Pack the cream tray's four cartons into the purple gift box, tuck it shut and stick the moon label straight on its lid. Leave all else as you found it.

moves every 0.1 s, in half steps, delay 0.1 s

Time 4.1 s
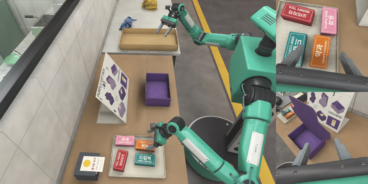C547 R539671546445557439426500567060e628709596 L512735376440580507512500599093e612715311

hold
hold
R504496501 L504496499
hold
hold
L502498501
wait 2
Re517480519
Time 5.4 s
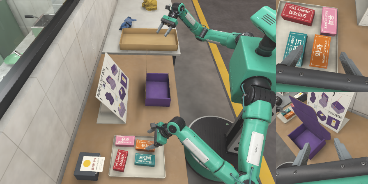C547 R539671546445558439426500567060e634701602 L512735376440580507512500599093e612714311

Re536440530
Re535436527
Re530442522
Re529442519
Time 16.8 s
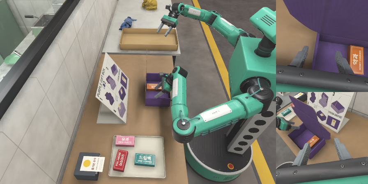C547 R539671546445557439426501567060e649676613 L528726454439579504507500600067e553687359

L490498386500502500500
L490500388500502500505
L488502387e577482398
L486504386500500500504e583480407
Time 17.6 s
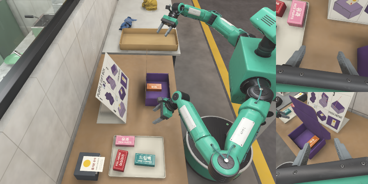C547 R539671546445557439426501567060e649676613 L522728407440580505508500600080e584681316

L479510388500500500500
L481508389500502500504
L481510389
L480510391499500502504
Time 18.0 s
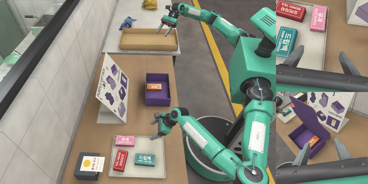C547 R539671546445557439426501567060e648676613 L517730384440580506509500600088e603677305

L480510391
L483510396
L486506416500502500500
L491504443
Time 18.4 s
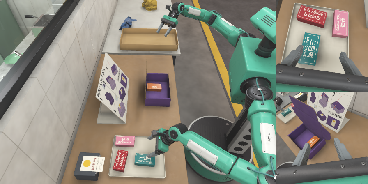C547 R539671546445557439426501567060e648676613 L512733362440580506509500600092e616674300

L496500471
L499498491500500500503
hold
hold
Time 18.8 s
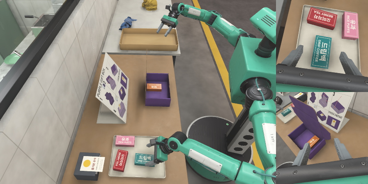C547 R539671546445558439426501567060e648676613 L511734354440580507511500599093e619672299

hold
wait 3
L503498503
L502498505
hold
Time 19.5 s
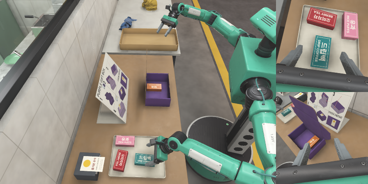C547 R539671546445557439426501567060e648676613 L511734354440580506510500599095e619672299

hold
hold
L495516502500500500493
L485536505500500500485
L476552506
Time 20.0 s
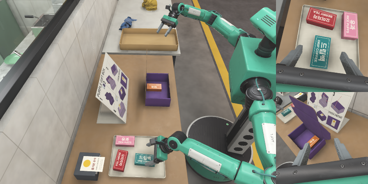C547 R539671546445557439426501567060e648676613 L510735355440580506510500599095e618673299

L475558506
L479552505499500502500
L487544502
L491536501
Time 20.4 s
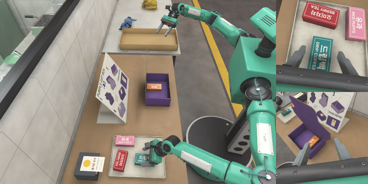C547 R539671546445558439426501567060e648676613 L505747356440580507511500599080e611676301

L493530502
L495516502
hold
hold
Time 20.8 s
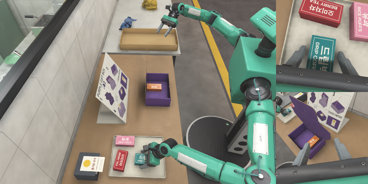C547 R539671546445558439426501567060e648676613 L503753356440580506510500599080e608678302

L503498499500500500470
L503498499
L502498501
hold
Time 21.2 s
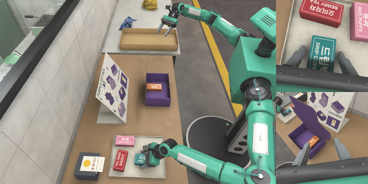C547 R539671546445557439426501567060e648676613 L503753356440580506510500599080e608678302

hold
hold
L502494501
L502474501
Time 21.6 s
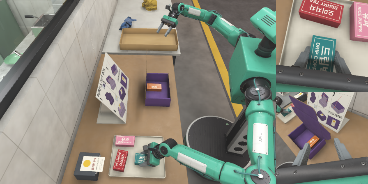C547 R539671546445557439426501567060e648676613 L503753356440580506510500599056e608678302

L503448503500500500492
L508424520
L514414539
L522430568
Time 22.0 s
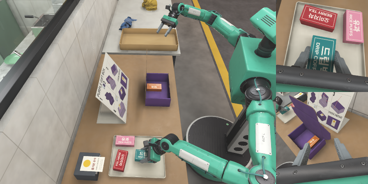C547 R539671546445558439426501567060e648676613 L504742359440580506510500599056e610677302

L527454589e466500511
L532474601500498500500e453504519
L531480603
L535488604
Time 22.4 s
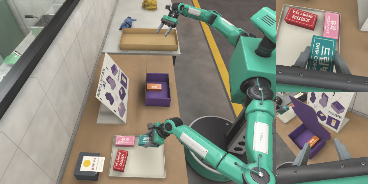C547 R539671546445557439426501567060e648675613 L508733374440580506510500600056e605676304

L535488604
L535488604500498500500
L534486606
L534486606e419514560
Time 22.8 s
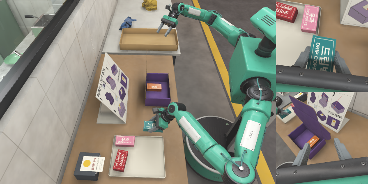C547 R539671546445558439426501567060e648675613 L516731398440580505508500600056e593680311

L532486605e415508569
L528488606501498498500
L526490605
L523492606
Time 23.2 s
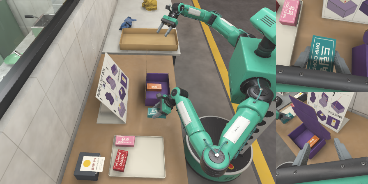C547 R539671546445557439426501567060e648676613 L522728420440580504507500600056e576683324

L521494607
L515494610e429510608
L510496608499498502500
L508498607
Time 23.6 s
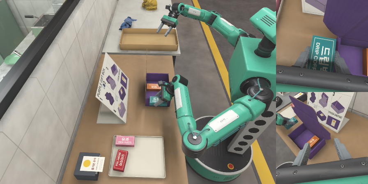C547 R539671546445557439426501567060e648676613 L526728440440580504507500600056e560686344

L506502606500498500500
L504500606
L502500601e471506604
L503500580e481502582
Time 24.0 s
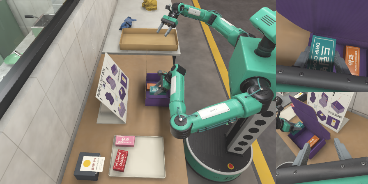C547 R539671546445557439426501567060e649676613 L527728465440580503505500600056e550689368

L502500554e490502558
L502498524e496502528
Le499500508
hold
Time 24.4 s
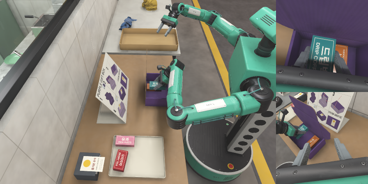C547 R539671546445557439426501567060e649675613 L527728475440580503505500600056e547689381

hold
hold
hold
L501498496
L501498496500498500500
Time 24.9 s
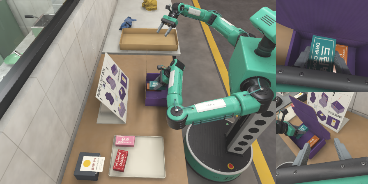C547 R539671546445557439426501567060e649675613 L527728475440580503506500600056e547689381

L501498496
hold
hold
L497520497
L493544495
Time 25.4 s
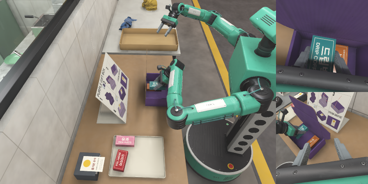C547 R539671546445557439426501567060e649675613 L527728475440580503505500600056e547689381

L491568495
L489580496500502500500
L489578496
L489566496
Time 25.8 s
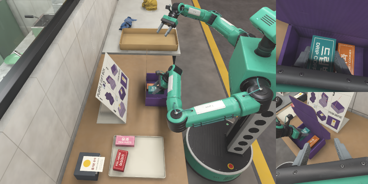C547 R539671546445557439426501567060e649675613 L525741475440580503505500600056e549695380

L492546497e504518499
L496532499502500501511e502508501
L498514499e501504503
L501504498500500500500
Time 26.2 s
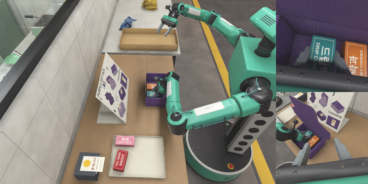C547 R539671546445557439426501567060e649675613 L523752475440580503505500600066e550700380

hold
L503494497
L509474499
L513448498
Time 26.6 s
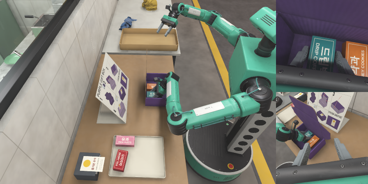C547 R539671546445557439426501567060e649675613 L523753474440580503505500600067e550700380

L520420497
L524404492500498500500
L522408468500492500500
L517424440500482500500
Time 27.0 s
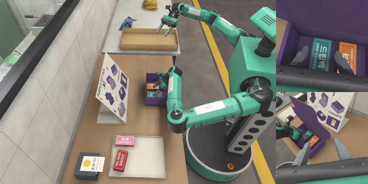C547 R539671546445557439426501567060e649675613 L526738474440580503505500600067e548694380

L507450411499474502500e504456448
L499474391497466501500e508450437
L494486381497464501500e515450424
L492490380497462501500e520458422
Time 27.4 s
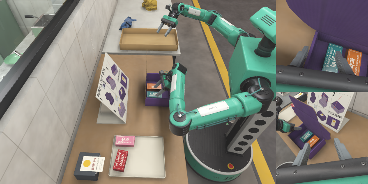C547 R539671546445557439426501567060e649675613 L528727458439579493488501599067e549685369

L486492380497462501500e525468426
L479496382497462501503e527462431
L471500385497462501500e529470432
L462502388499462502504e532486441
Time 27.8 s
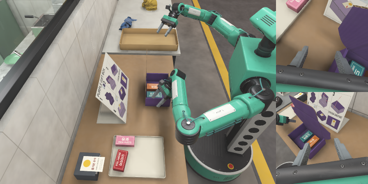C547 R539671546445557439426501567060e649676613 L525726433443578476463501593070e554677354

L453506394499462502500e529504449
L446508397497462503504e523500459
Re494510498 L442514402497464503500
L438508407497464501503e514502479
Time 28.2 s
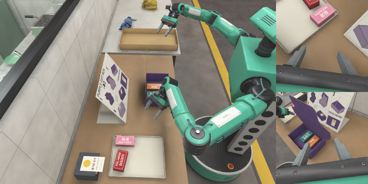C547 R539671546445558439426501567060e648676613 L515727411450577460439502579078e560675342

Re498494499 L438510407499464502500
L440516408499464502504
R501494498501500503500 L437510409499466504500
R503500499 L439514410497466503504
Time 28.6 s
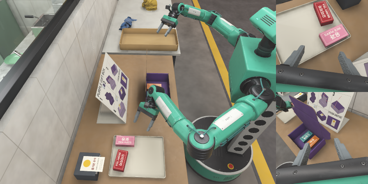C547 R539670546445557439426501567060e648675613 L501730392462576448420502561085e563675338

L438512412497466503500
L438512412497466503503
L440512412499466504500
L443512418499466502500
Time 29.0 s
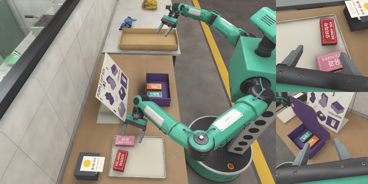C547 R539671546445557440426500567060e649676613 L490732376473575440409501542092e563677338

L454508434499474502500
L469504457499482502500
L486500480
L496500494499498502503
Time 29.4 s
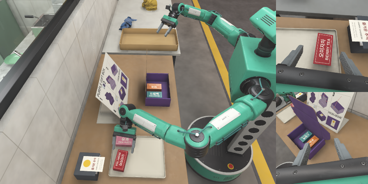C547 R539671546445557440426500567060e649676613 L478735360487575435402501521092e560679342

hold
L502498501
hold
hold
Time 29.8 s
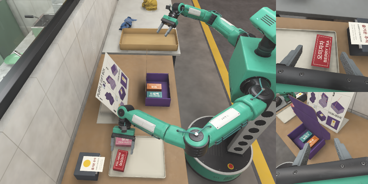C547 R539671546445557440426500567060e649676613 L477735359488574434402500519095e560679343

hold
hold
hold
L502498501
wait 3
L501516496504500499489
L499534491509502499479
L499548485511502498500
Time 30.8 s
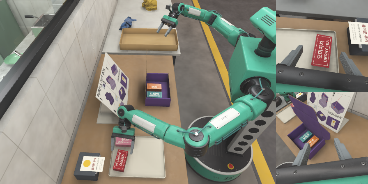C547 R539671546445557440426500567060e649676613 L477736359488575435402500519084e560680343

L500550483511502498500
L500546483
L498538487
L499532491
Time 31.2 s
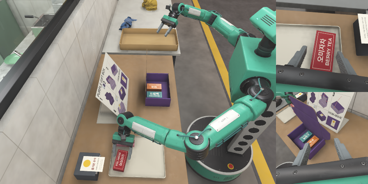C547 R539671546445557440426500567060e649676613 L476747356488580441402500520074e562684341

L499526491
L502516494
hold
hold
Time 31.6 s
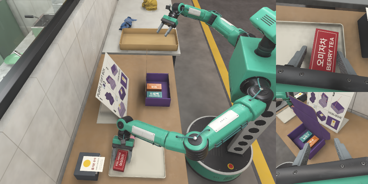C547 R539671546445557440426500567060e649676613 L476753354488580441402500520074e562686342

L501496498500500500476
hold
L502498501
hold
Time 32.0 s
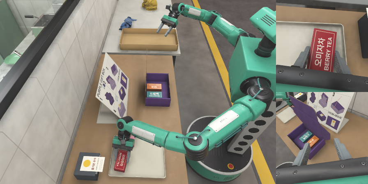C547 R539671546445557440426500567060e649676613 L476753354488580441402500520057e562686342

L502494501
L502474501502500501492
L504450501
L514426514500502500500e504468489
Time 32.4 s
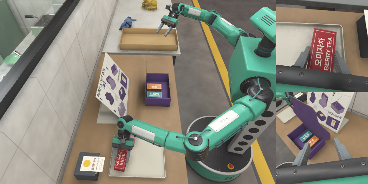C547 R539671546445557440426500567060e649676613 L476749354488580441402500520056e562686341

L527416531500506500500e505462485
L542428556500516500500
L555452571500526500500
L564474581498530499500
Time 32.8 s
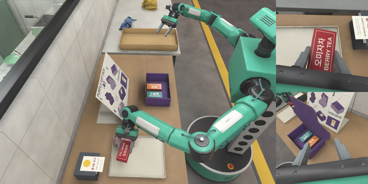C547 R539671546445557440426500567060e649676613 L482735362483580442404500528056e564679337

L565484583499528497500
L567488586501528498500
L566488588501528498500
L567488586500528500500e492492510
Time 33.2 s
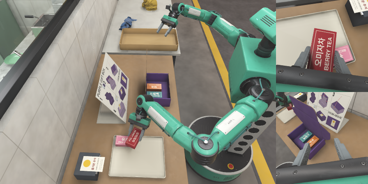C547 R539671546445557440426500567060e649676613 L495731379471580447412500548056e566677334

L566488588500528500500
L568488588501528498500
L568490588501528498500
L568488588501528498500
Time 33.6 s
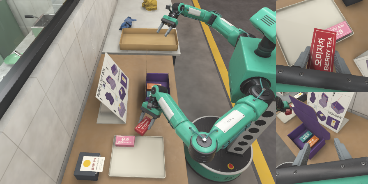C547 R539671546445557440426500567060e649676613 L509729397461580454423500564056e565676335

L566488588500528500500
L562490593500530500500e469492544
Re496498499 L557490595500530500500e462470557
L549490599501530498500e460468569
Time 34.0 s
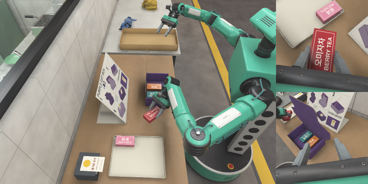C547 R539671546445557440426500567060e648676613 L522727416452579463439500579056e560676342

L543492603501528498500e461460579
L536498607501528498500e462470582
L524496609502530501500e467482586
L517498611502530501500e470496587
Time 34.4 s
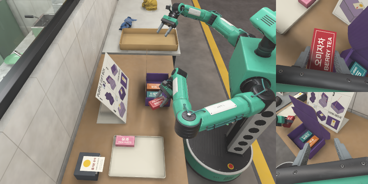C547 R539671546445557440426500567060e649676613 L531726438446580473456501590056e552669358

L511500610500530500500e474502589
L507502611500528500500e479500588
L502502611502528501500
L502502611502528501500
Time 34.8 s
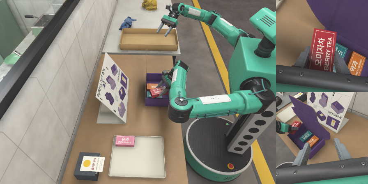C547 R539671546445557440426500567060e649676613 L533726461442580485476501597056e547668377

L503502610502530501500
L503502608502530501500
L504500601502528501500e499504574
L502500582502520501500e500498558
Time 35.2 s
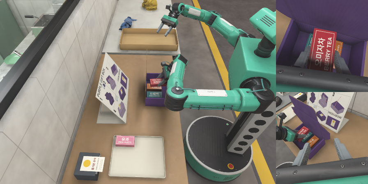C547 R539671546445557440426500567060e648676613 L533727484440580497496501600056e545669394

L501500556502514501500
L501502526
hold
L501496496500502500500
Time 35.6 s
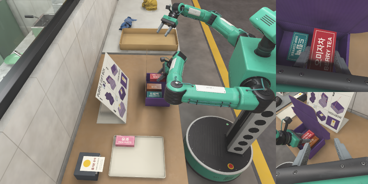C547 R539671546445557439426500567060e649676613 L533728495440580503505500600056e545669403

hold
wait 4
L501498496
hold
hold
